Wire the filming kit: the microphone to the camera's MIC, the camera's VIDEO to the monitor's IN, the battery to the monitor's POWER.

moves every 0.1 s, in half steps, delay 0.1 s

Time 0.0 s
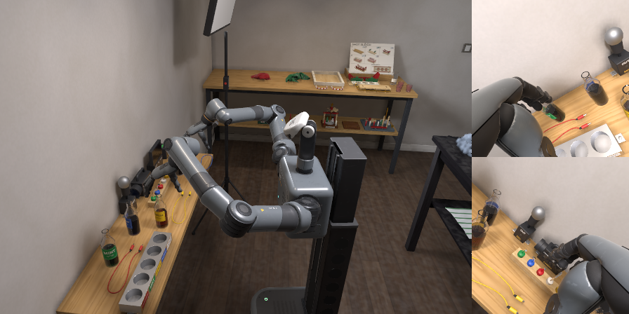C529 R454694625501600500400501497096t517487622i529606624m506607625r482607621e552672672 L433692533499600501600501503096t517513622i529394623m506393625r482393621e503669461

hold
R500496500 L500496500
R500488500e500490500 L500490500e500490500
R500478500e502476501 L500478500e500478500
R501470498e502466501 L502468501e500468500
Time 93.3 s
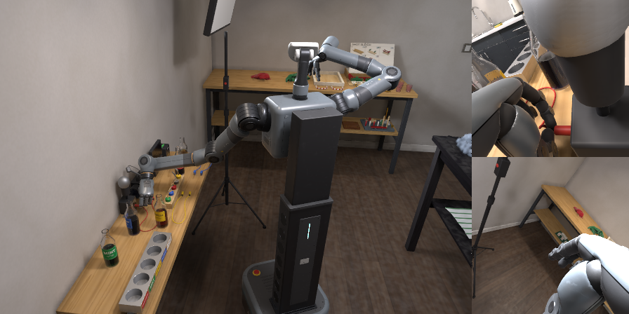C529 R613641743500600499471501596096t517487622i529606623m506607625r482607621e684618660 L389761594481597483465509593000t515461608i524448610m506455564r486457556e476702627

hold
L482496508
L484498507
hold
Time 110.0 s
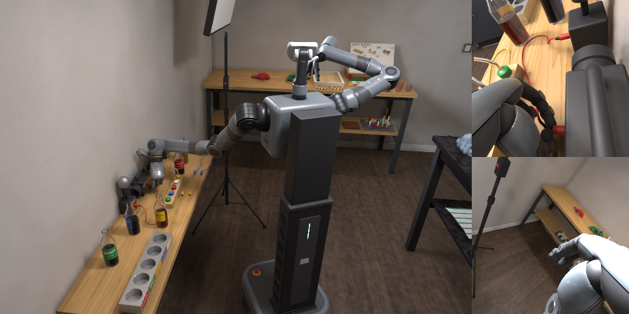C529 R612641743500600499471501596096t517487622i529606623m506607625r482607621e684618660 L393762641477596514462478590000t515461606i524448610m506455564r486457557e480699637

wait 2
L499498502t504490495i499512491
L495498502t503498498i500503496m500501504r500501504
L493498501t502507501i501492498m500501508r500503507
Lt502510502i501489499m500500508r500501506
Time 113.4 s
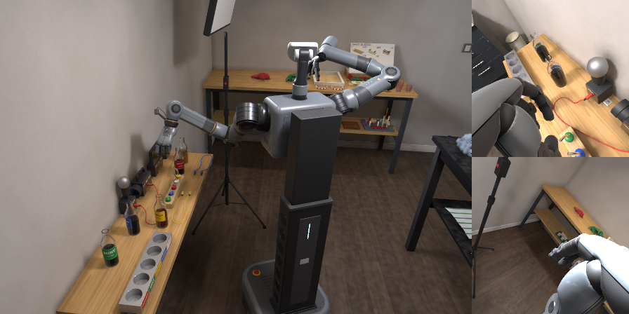C529 R612641744500600499471501596096t517487622i529606623m506607625r482607621e684618660 L416698618489596524521478595010t517472608i526435609m506456575r487459567e499693655

B501500525
R496500500 L496502499 B502500531
B502500537
L499500497 B502500544
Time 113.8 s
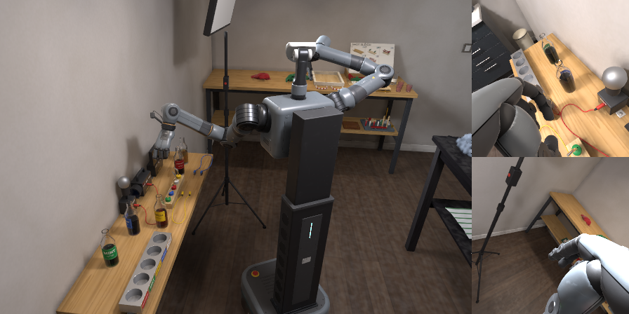C529 R600641747500600499463501593096t517487622i529606623m506607625r482607621e679618668 L415699606487596523513478597010t517472608i526435609m506456575r487459567e495694650

B503500549
B504500554
B504500559
R497500501 B504500564
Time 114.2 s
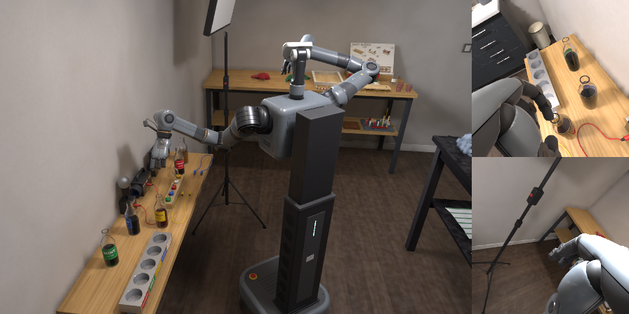C529 R577641750500600499450501586096t517487622i529606623m506607625r482607621e667618684 L415698583484596521498478598010t517472608i526435609m506456575r487459567e488694639

B504500569
R499498497 L501500498 B504500573
B504500576
B505500579
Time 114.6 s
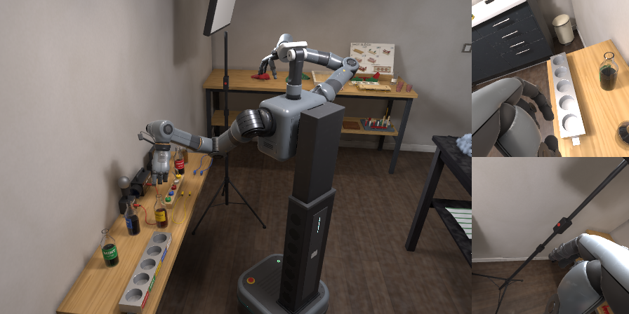C529 R540641749501600500431501572096t517487622i529606623m506607625r482607621e641618708 L423698547479596517475478594010t517472608i526435609m506456575r487459567e479694617

R498500499 L501500498 B505500582
B505500584
B505500585
B505500585
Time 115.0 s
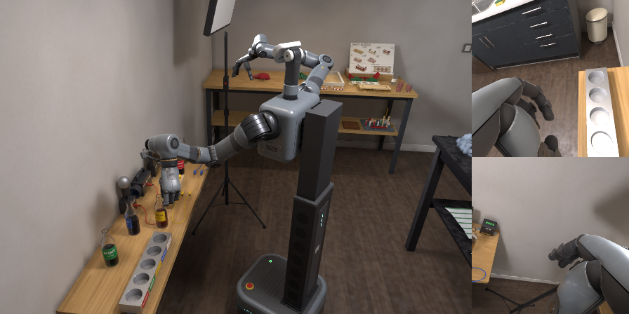C529 R507641739501600500417501555096t517487622i529606623m506607625r482607621e619619720 L438699517476596512455478587010t517472608i526435609m506456575r487459567e477694601

L501500498 B505500585
B505500585
B505500584
B505500582
